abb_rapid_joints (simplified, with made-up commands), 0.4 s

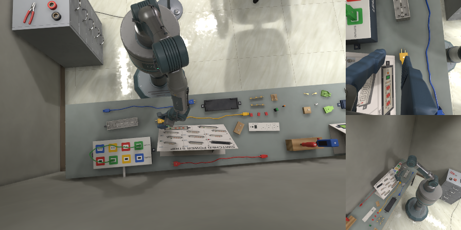R joints -14 49 114 -47 34 -9, 497 15 97, -1 -42 -91, -92 35 -16, 41. Torso joints 305. Base. Camera 652 56 1307, -14 2 -99, 11 99 1
MoveAbsJ [-14.4,48.7,113.9,-47.3,33.7,-9.2], v10, fine, tool0;
g_MoveTo 41.3;
Set_torso [305.4];
Set_base [0.0,0.0,0.0];

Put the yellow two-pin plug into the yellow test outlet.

MoveAbsJ [-24.4,59.9,105.9,-52.6,52.5,-12.2], v150, fine, tool0;
